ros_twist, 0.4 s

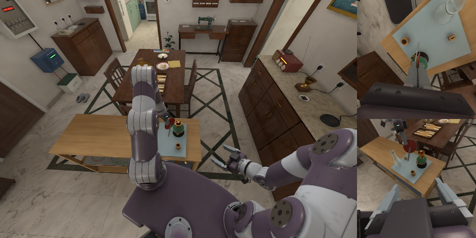R 309 -63 386, 34 75 -56, 92 -38 3, 94. L 421 332 278, 4 -21 -98, 37 91 -18, 6. Base. Camera 8 34 1007, 53 26 -81, 44 -90 0

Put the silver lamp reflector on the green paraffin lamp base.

right_twist: {linear: {x: 0.000, y: 0.000, z: 0.000}, angular: {x: 0.00, y: 0.00, z: 0.00}}
right_gripper: {position: 0.094}
left_twist: {linear: {x: 0.003, y: -0.048, z: 0.026}, angular: {x: -0.21, y: -0.35, z: -0.99}}
left_gripper: {position: 0.000}
cmd_vel: {linear: {x: 0.000, y: 0.000}, angular: {z: 0.000}}
